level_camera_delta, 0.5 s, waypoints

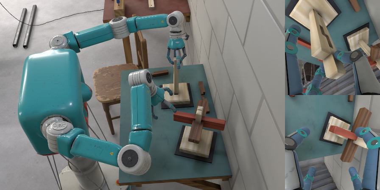R 13 943 795, 38 91 17, 73 -18 -66, 105, tips 0 -59 123, 59 0 124, 0 59 123, -59 0 123. L 94 983 1108, 1 92 -38, 100 1 4, 17, tips 0 13 122, 75 0 122, 0 -17 122, -79 0 121. Base. Camera 1252, -6 74 67, 100 8 0

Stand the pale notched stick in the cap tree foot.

R500500499500500500501t500501500i500500500m500500500r500500500 L500512500500500500485t500472479i500500500m500538468r500500500 B500500500
